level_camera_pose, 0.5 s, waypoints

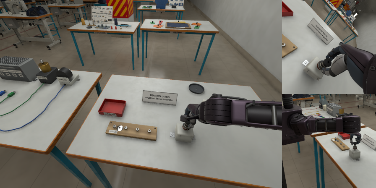R 193 426 307, 0 100 -1, 9 1 100, 30, tips 12 18 104, 20 61 106, 5 60 106, -8 34 56, -18 33 50. Base. Camera 545, 0 67 74, 100 0 0
R548607327500600499509501600030t500500500i500500500m500500500r500500500l500500500 B500500500

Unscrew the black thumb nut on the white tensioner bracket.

R548606327500600500594500533030
